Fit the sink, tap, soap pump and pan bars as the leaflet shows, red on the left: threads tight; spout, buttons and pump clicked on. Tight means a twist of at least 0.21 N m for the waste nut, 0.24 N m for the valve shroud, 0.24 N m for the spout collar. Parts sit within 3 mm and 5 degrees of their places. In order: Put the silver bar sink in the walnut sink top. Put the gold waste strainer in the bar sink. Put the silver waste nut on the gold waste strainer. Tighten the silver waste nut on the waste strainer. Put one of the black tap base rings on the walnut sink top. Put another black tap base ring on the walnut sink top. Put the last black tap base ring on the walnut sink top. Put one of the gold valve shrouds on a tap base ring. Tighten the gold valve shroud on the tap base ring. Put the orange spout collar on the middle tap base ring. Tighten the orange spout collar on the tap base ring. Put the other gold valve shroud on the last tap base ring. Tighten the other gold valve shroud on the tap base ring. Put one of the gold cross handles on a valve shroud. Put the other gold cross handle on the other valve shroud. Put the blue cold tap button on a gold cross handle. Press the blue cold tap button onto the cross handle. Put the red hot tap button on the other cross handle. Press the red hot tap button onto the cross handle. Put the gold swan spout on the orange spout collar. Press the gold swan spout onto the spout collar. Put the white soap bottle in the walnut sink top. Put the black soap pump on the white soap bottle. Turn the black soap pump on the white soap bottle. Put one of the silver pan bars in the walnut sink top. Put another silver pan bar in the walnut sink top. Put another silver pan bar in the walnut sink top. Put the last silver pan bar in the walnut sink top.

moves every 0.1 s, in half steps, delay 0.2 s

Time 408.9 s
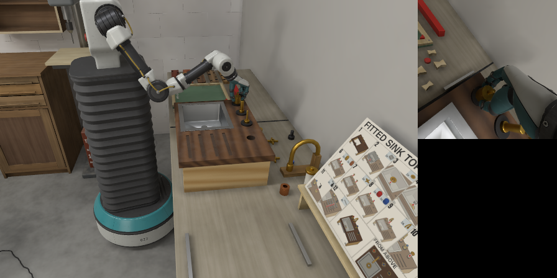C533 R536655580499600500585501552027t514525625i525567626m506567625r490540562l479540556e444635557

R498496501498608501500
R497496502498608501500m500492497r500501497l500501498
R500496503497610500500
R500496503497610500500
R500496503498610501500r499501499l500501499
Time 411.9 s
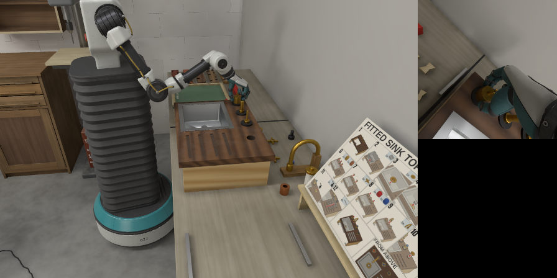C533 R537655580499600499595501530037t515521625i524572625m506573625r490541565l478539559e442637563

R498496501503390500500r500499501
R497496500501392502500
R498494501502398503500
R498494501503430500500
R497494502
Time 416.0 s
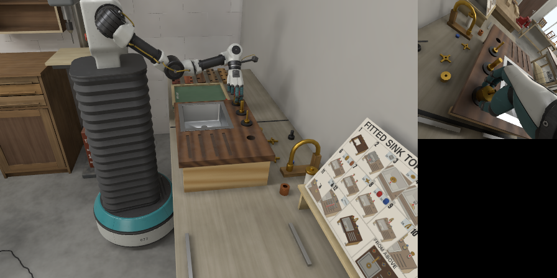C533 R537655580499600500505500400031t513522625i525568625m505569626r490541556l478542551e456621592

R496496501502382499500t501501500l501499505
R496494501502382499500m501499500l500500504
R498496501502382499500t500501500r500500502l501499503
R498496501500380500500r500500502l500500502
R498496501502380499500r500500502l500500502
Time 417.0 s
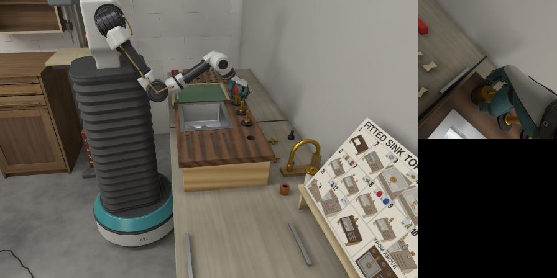C533 R536655580499600499590501544037t515521625i524572625m507573626r490540566l478539559e443636559

R498494501
R496496501501494502500
hold
hold
hold
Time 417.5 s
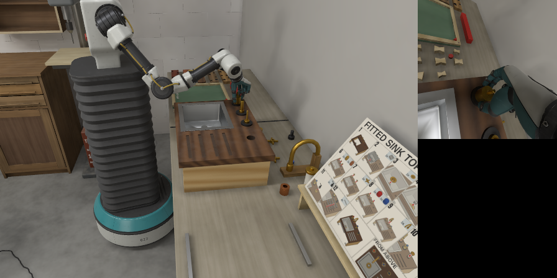C533 R537655580500600500555500584037t515521625i524572625m507573626r490540566l478539559e450629552

R498496501500502500500t500506500i499495500m500494500
R498496501500506500500
R497496502500520500500t500505500i500495500m500494500
R497498502500540500500t501502499i500499499m500498499
R498498501498572501500t502517496i499493498m499492497r500500499l501500499
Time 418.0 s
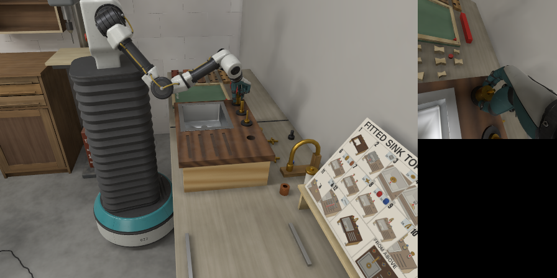C533 R536655580499600500556500583031t515523625i524570626m507569626r490540566l478539559e450629552

R497498502498600501500t505531489i498486496m499486494r500500497l501500497
R497496502497616500500t506540483i497481494m499481491
R498496504497618500500m499482492r500500497l501500497
R498496504497620500500t506538484i498480494m499481492r500500497l501501498
R500496503497620500500l501501498
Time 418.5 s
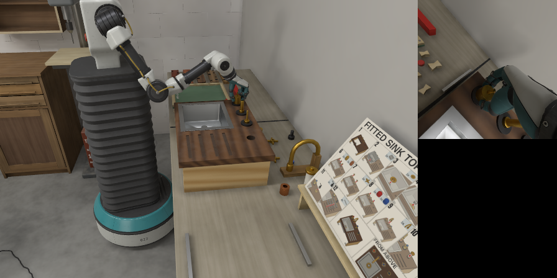C533 R536655580498600500594501533027t514526624i524568625m506567625r490540563l479539557e442637561

R500496503497620500500t509538484r500500497l500500498
R498496501497616500500
R498494501496590501500t516538484i495483494r500501497l500500498
R497496500500470500500t520537484m499481491l500501498
hold
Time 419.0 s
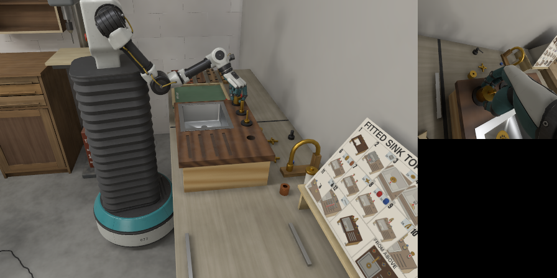C533 R536656580499600501579501439023t504527623i526565625m506567625r490540559l479540554e443635584

Rt519539483m500482492r500501499l500501499
Rt512538483i497480493m501484493l500501499
hold
R503496508t506524492i498487496m501491496
R503496508500498500500t501504499i499498499m500498499
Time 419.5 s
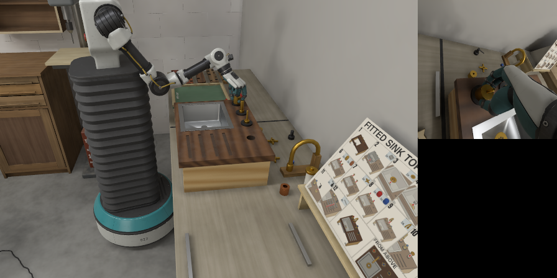C533 R536655579499600501587501450025t515526624i524568625m504564625r490541557l478541551e441637582

R504496509500490500500t500498500i499502500m500502500l500499501
R503496508502474499500t500497500i499504500m499504500
R502496506502464499500t501495500i500506500m500506500r500499502
R500496503500466500500t502496500i500503500m501505500l500500503
R498496501500476500500t502498500i500499500m502503500r500499506l501499503
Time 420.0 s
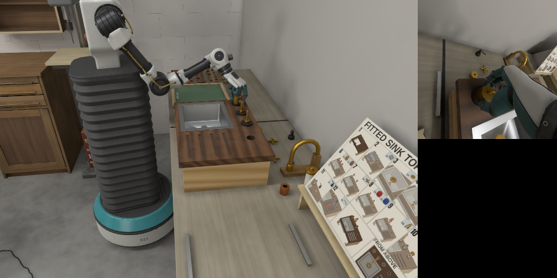C533 R536655580499600501590501456032t513523624i524570625m504568625r490541557l478541552e441637581

Rt501501500i500498500r500500504
Rm501500500r500500503l501499505
Rr500500502
hold
Rt500503500i500497500m501497500r499500503
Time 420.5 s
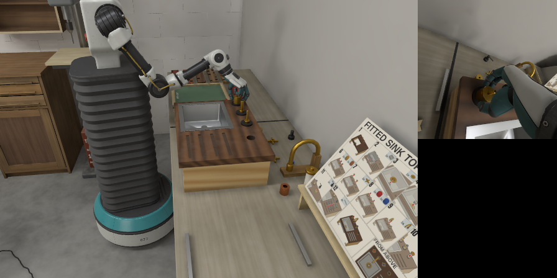C533 R537655580499600501596501472037t515520624i524572625m506572625r491540562l479539556e440638577

Rt500506500i500495500m501495500l500500501
R496496501500504500500t501513498i499495499m500495499r500501500l500500499
Rt502525492i498490497m499490496r500500497l500500497
R498496501500504500500t504537485i498484495m499484493r500500497
Rt504535486i498484495r500500497l501501497
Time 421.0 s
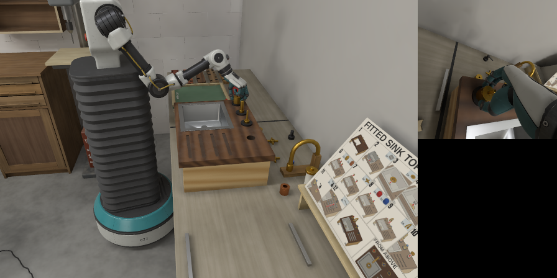C533 R536655580499600501596501471030t515523624i524568625m507569625r490540565l479539559e440638577

R500494500499504498500t504536485i498482494m500482493r500500497
R500496500499508498500l501501498
R500496500500516500500r500500497l500500498
R500496500500522500500l500500498
R500496500500528500500
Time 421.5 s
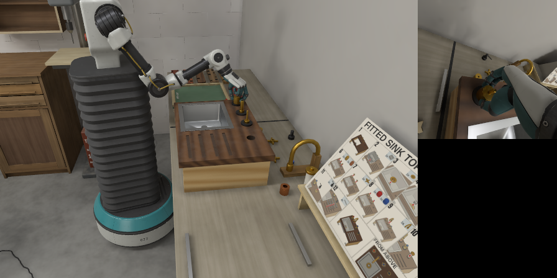C533 R536655580499600501594501467027t514526624i525567624m507568625r490540560l479540555e440638578

R500496500500530500500t507536485i496483495r500501498l500501498
R499496498498532501500
R499496498498532501500
R497496500497532500500t510537484r500501499l500501499
R496496498499534498500
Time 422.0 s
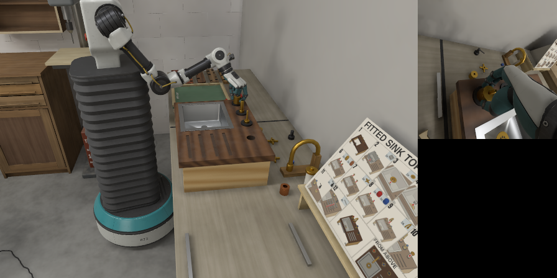C533 R536655581499600502584502446027t511526624i524566625m507569625r490541557l478541552e442636582

R496496498500534500500t512537484m498481492r499501499
R496496498498526501500
R496496498498520501500t514537484r500501499
R496496498498514501500
R495496496500514500500
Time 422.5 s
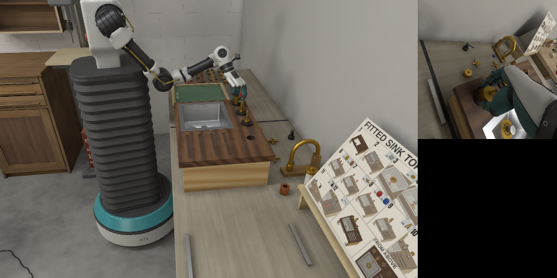C533 R537655581499600501570501428026t509526624i525566625m507569625r490542556l478542551e444634586

R496496501500498500500t516537484
hold
hold
hold
Rt516537484i496483494
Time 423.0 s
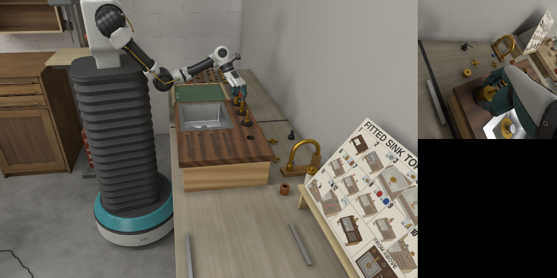C533 R537655581500600501569501428026t510526624i525566625m506569625r490543556l478542551e444633587

Rt512525491i497488496m499487495
R497494500t503506499i499497499m500497499
R497492500t499499500i500501500m500501500
R497486500t499497500i500504500m500503500
R496476501t500493500i500506500m500506500r500500501l500500501
R497464502t503495500i499506500r500500503l500498504
R504452499500496500500t504497500i499503500m500501500r500497505l500499503
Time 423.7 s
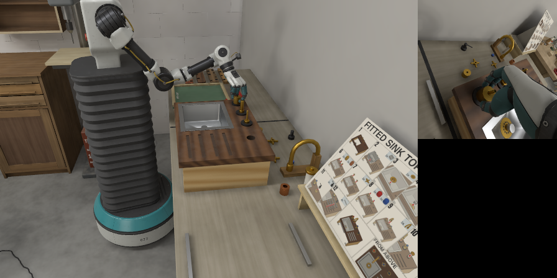C533 R537654581499600501568501427033t510522624i525570625m506572625r490543556l478542551e445633587

R522432486500484500500t503501500m500498500r500498506l501498505
R540426470500468500500t502502500r500499503l500500503
R563444450499450498500r500500502l500500503
R573474437499440498500r500500502l500500502
R575498433499438498500r500499503
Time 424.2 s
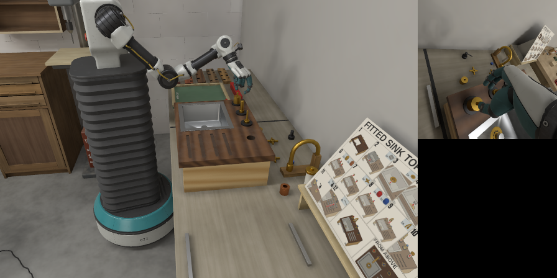C533 R542641577499600501578502438039t514520624i524574625m506574625r490540562l478540557e451629585

R562514446502448499500r500500502
R537528469502468499500r500500502l501500501
R513532490500486497500l501499501
R498522501
R497506502
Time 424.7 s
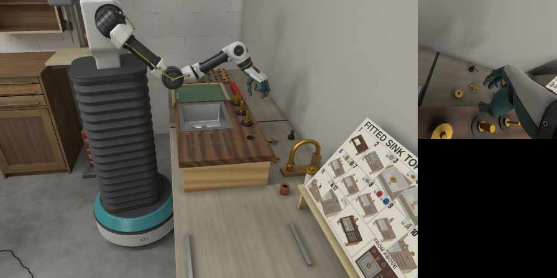C533 R557643564499600501596501474038t515520624i524574625m506573625r490540565l479540559e459623567

hold
hold
hold
B499498501
B498495502
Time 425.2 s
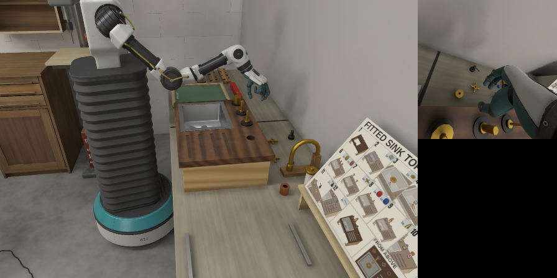C533 R557646564500600501597500474038t515520624i524574625m506573625r490540566l479539559e458624567

B497491503
B496488504
B495485505
B494482506
B493479507
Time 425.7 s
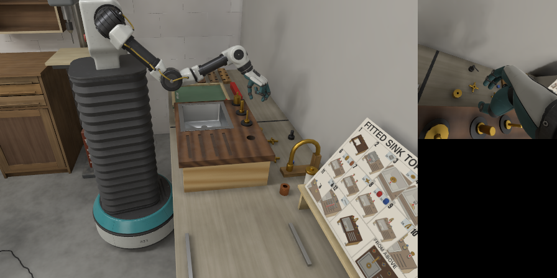C533 R558646562500600501597500475038t515520624i524574625m506573625r490540566l479539559e458624564

B492476508
R497496502 B491473508
B490471509
B489469510
B488466512
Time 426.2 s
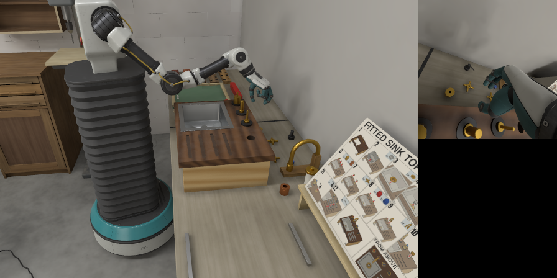C533 R559646553500600500597500478038t515520624i524574625m506573625r490540566l479539559e460624553

B488463512
B487461513
B487460513
B486458514
B485456514
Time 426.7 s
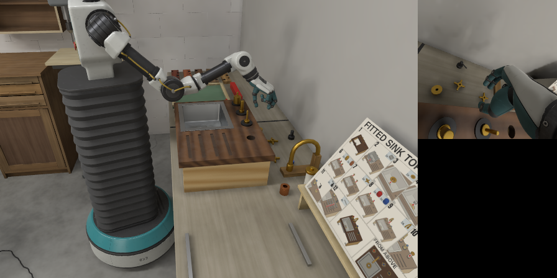C533 R561646541500600501598500482038t515520624i524574625m506573625r490540566l479539559e462624537

B485455515
B485455515
B484453516
B484453516
B484452516
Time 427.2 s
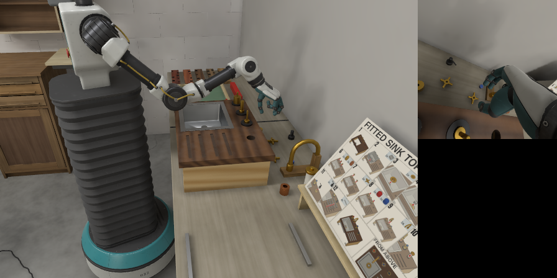C533 R565646526500600500599500488038t515520624i524574625m506573625r490540566l479539559e466624517

B484452515
B484452516
B485453516
B485453516
B484454515
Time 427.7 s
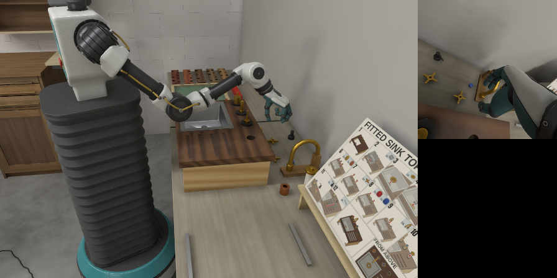C533 R570646510500600501600500494038t515520624i524574625m506573625r490540566l479539559e471624495

B484455514
B485456514
B486457514
B487459514
B487461513
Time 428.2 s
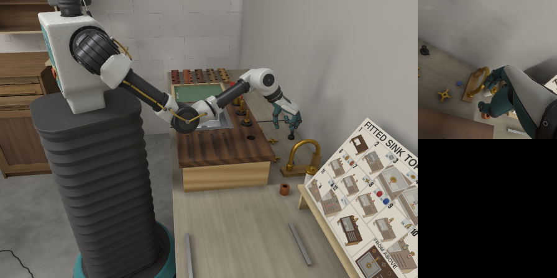C533 R575646494500600500600500499038t515520624i524574625m506573625r490540566l479539559e478624474

B488463512
B488466511
B489467511
B490470510
B491472509
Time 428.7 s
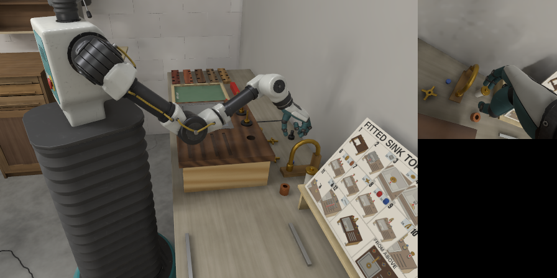C533 R580646482500600500600500504038t515520624i524574625m506573625r490540566l479539559e485624457

B491475508
B492478507
B494481507
B495484506
B496488504
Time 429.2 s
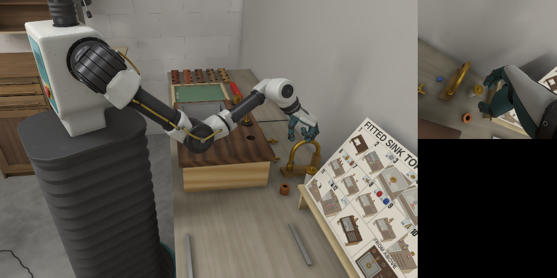C533 R584646474500600500600500507038t515520624i524574625m506573625r490540566l479539559e489624445

B496491503
B498494502
hold
hold
hold
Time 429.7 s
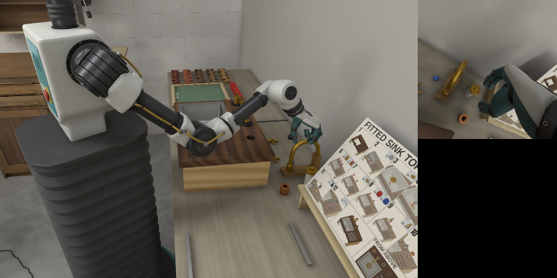C533 R586646471500600500600500508038t515520624i524574625m506573625r490540566l479539559e492624440

hold
hold
hold
hold
hold
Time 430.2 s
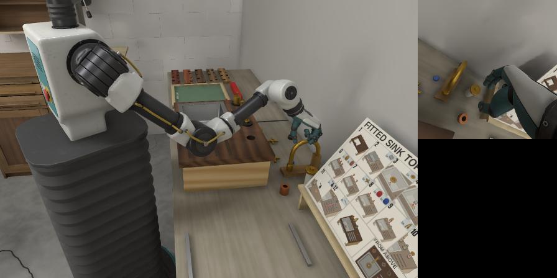C533 R586646471500600500600500508038t515520624i524574625m506573625r490540566l479539559e492624440

hold
R488522494500488500500t500496500i500504500m500504500
R479552486500476500500
R468590474500460500500
R463610468499450498500
R457624467500444500500
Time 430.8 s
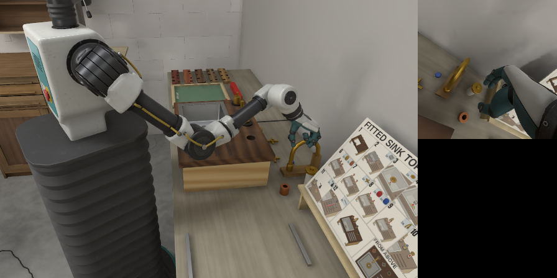C533 R584651470499600500599501516044t515518624i524577625m506576625r490540566l479539559e490627436

R460616470502446499500
R467592477502456499500
R477564483502470499500
R487532492500484500500
hold
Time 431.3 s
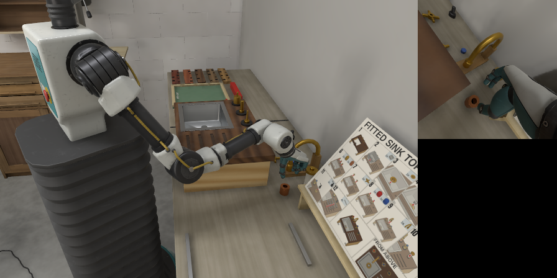C533 R576679462500600500583500555046t515516624i524578625m506577625r490540566l479539559e482635419

R497496500
hold
hold
hold
R498518501
R498538501
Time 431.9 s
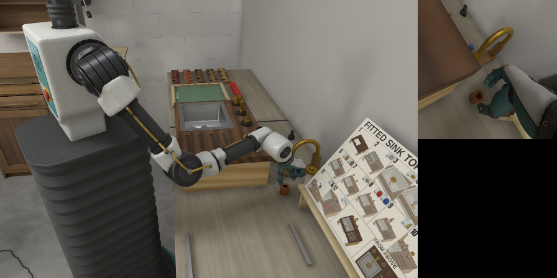C533 R574683461500600500579500561046t515516624i524578625m506577625r490540566l479539559e481635418

R498546501
R498538501
R498530501
R497524500
hold
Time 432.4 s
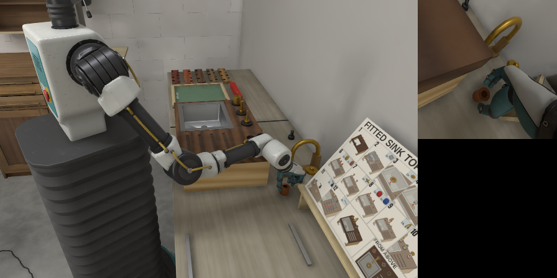C533 R575691461499600500579501561046t515516624i524578625m506577625r490540566l479539559e481635420

R496502501
hold
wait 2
Rt500506500i500496500m500495500
hold
Ri500496500m500495500
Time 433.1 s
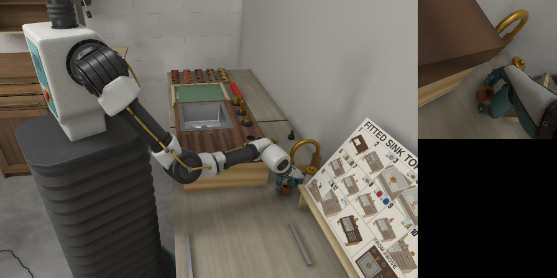C533 R575695461500600500579500561046t515516624i524578625m506577625r490540566l479539559e481635421

Rt500504500i500496500m500495500
Ri500496500m500495500
Rt500499500i500496500m500495500
Rt500498500i500496500m501500500
Ri500496500
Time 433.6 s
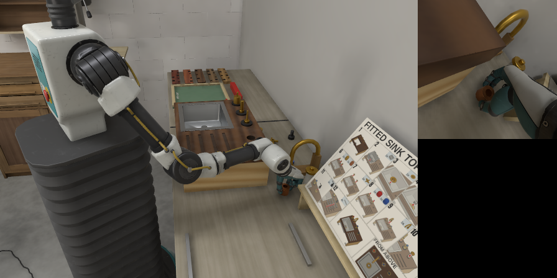C533 R574695461500600500579500561032t515523624i524570625m506569625r490540566l479539559e481636421

Ri500496500m500501500
Rt501505500i500499500m499497500
Rt501512498i499497499m499494498r500501498l500501498
Rt501510498r500500497l501500497
Rt501510498i499496499l501500497
Rt501511497i499494498m500494498r500500497l501500498
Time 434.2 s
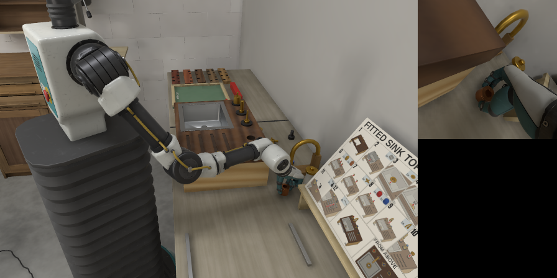C533 R575695461500600500579500561030t515523624i524568625m506568625r490540565l479539559e481635421

Rt501513497i499493498m500493498r500500497l500500498
Rl500500498
Rt501514497i499493498m500493498r499500497l500500498
Rl500501498
Rt500514497r500501497l500501498
hold
R498494501
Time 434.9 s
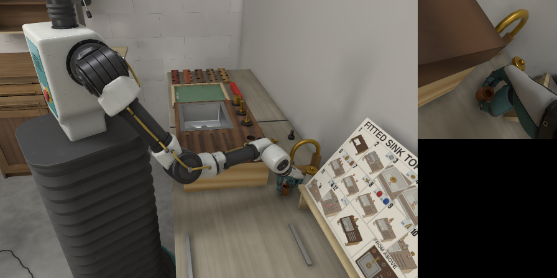C533 R575695461500600500579500561028t515523624i523567625m506567625r490540559l479540553e481636421

Rr499501499l500501499
hold
hold
R497480500i500493499r500501499l500501499
R498464504500496500500
R502440513499482498500
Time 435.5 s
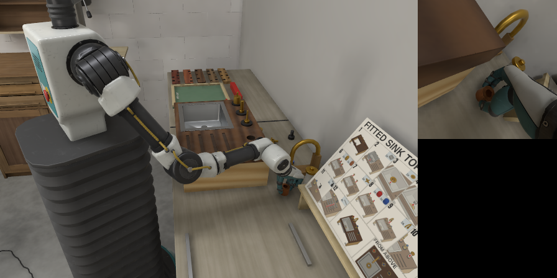C533 R575695461500600500579500561028t514523624i523567625m506567625r490541557l478541552e481635421

R508418524502466499500
R514394535502448499500t501516496i498492498m500492497r500501500
R514378542500434500500t502518496m500491497
R505368544499426498500t502520495i498490497m500490496
R489366541500424500500
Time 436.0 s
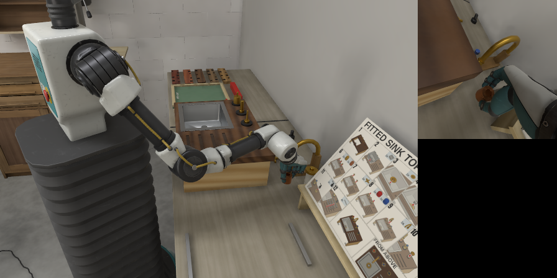C533 R576680465500600500565500576028t514524624i524567625m506567625r490542556l478542551e486632420

R465368534500424500500
R448370527500426500500
R434378519500430500500
R432388516500436500500
R443412511500450500500
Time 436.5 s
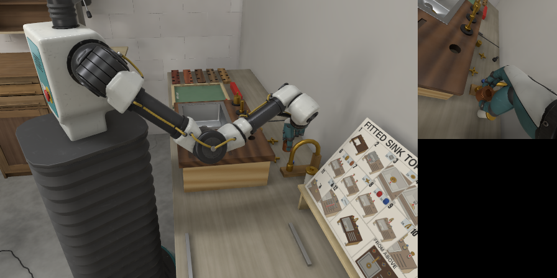C533 R572649474502600500509500600028t514524624i524567625m506567625r490543556l478542551e499619425

R459438509500464503500
R478466504500480503500
R490484503
hold
R496496501
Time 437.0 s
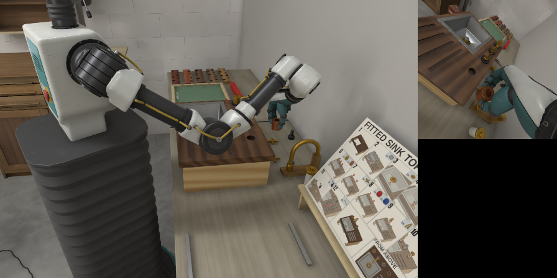C533 R561631477502600500471500596028t514524624i524567625m506567625r490543556l478542551e503614428

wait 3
R496496501
R494496502
hold
R496496501
hold
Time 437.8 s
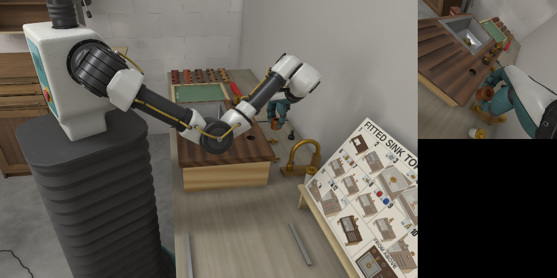C533 R561631477501600500470500595028t514524624i524567625m506567625r490543556l478542551e503614428

hold
B501502505
B505509519
B510517537
B513523548
B513524550
B511520541
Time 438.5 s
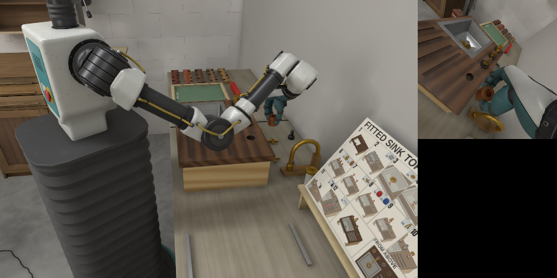C533 R560631484501600501467499594028t514524624i524567625m506567625r490543556l478542551e504614437

Rt503520495 B506511523
B504506513
B506508520
B512514537
B516520550
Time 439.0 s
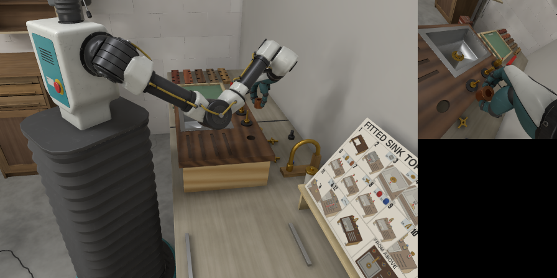C533 R551631519502600500453501588028t515524624i524567625m506567625r490543556l478542551e504614458

B517521552
B515518542
B510511525
hold
hold
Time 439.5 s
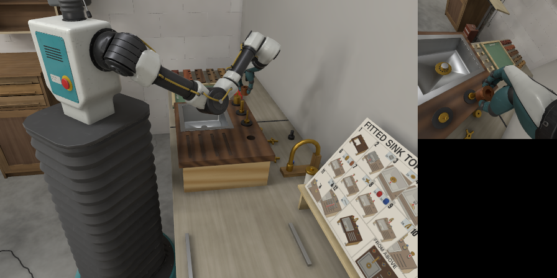C533 R539631555501600500440501580028t515524624i524567625m506567625r490543556l478542551e502614488

hold
hold
hold
hold
hold
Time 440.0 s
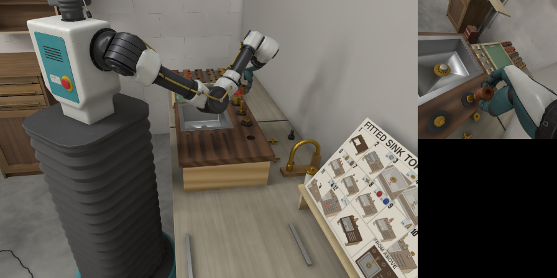C533 R540631554501600501439500579028t515524624i524567625m506567625r490543556l478542551e502614489

hold
hold
hold
hold
R498518501
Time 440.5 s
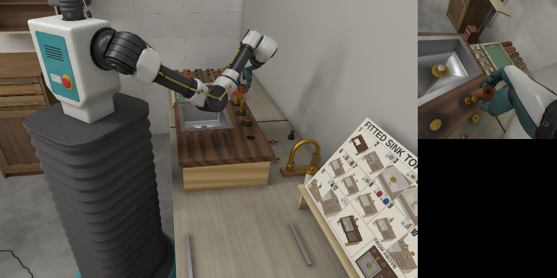C533 R539631556501600501439500579028t515524624i524567625m506567625r490543556l478542551e502614490

R498540501498500501500
R499556498
R499556498498500501500t501521494m499491497
R499550498498500501500
R497540500
